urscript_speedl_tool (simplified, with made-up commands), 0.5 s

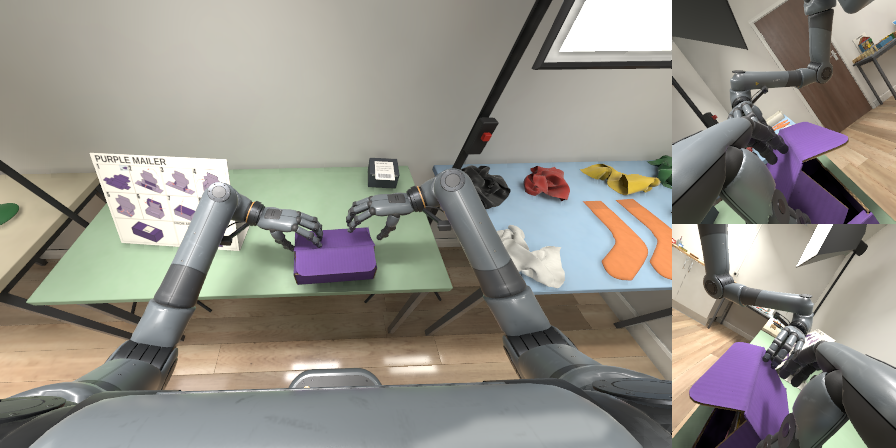R 82 488 358, -43 90 -10, -90 -42 7, 75, tips 17 1 124, 28 92 125, 6 93 125, -17 93 121. L -88 520 336, 49 87 -11, -87 49 5, 72, tips 17 -4 124, 28 -94 125, 6 -90 124, -17 -91 121. Base. Head -1 52. Camera 661, 0 79 62, 100 0 0

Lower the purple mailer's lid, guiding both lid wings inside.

right: speedl(in_tool([0.021, 0.053, 0.024, 0.37, -0.24, 1.15]), a=5)
right: rq_move(19)
right: set_thumb([-0.001, -0.011, 0.001])
right: set_index([0.000, 0.012, 0.000])
right: set_middle([0.000, 0.008, 0.000])
right: set_ring([-0.001, 0.008, 0.000])
left: speedl(in_tool([0.001, 0.000, 0.000, 0.00, 0.00, 0.00]), a=5)
left: rq_move(65)
left: set_thumb([0.000, 0.000, 0.000])
left: set_index([0.000, 0.000, 0.000])
left: set_middle([0.000, 0.000, 0.000])
left: set_ring([0.000, 0.000, 0.000])
set_base([0.000, 0.000, 0.000])
set_head([0.00, 0.00])
